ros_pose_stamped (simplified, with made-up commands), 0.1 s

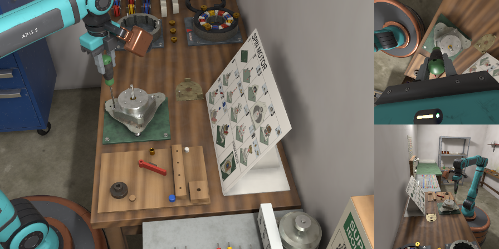R 453 122 1041, 0 1 -100, 91 42 0, 31. Camera 233 -841 1801, 30 62 -73, 89 -46 -1
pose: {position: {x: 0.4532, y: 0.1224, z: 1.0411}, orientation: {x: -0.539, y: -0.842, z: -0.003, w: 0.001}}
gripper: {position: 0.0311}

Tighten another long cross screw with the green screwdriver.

pose: {position: {x: 0.4521, y: 0.1234, z: 1.0401}, orientation: {x: -0.762, y: -0.648, z: -0.002, w: 0.000}}
gripper: {position: 0.0216}
